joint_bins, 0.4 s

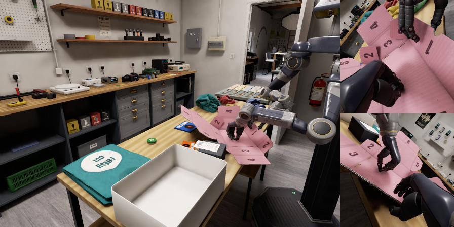R joints 57 32 -138 116 -34 -84 85, 344 -32 850, 31 3 -95, 95 9 31, 30, tips 15 25 124, 21 69 125, 4 69 125, -12 70 122, -28 72 109. L joints 38 40 -75 79 68 -66 -54, 467 53 815, 1 -1 -100, -16 99 -1, 0, tips 11 -38 120, 21 -43 123, 3 -47 123, -12 -51 122, -27 -53 110. Torso joints 615. Base. Camera 747 1115 1336, 10 -94 -33, -99 -10 -1

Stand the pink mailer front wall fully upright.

128 128 128 128 128 128 128 39 128 132 128 128 122 128 128 123 128 128 122 128 129 123 128 128 128 128 128 128 128 128 1 128 128 128 128 128 128 128 129 128 128 128 128 128 128 128 128 128 128 128
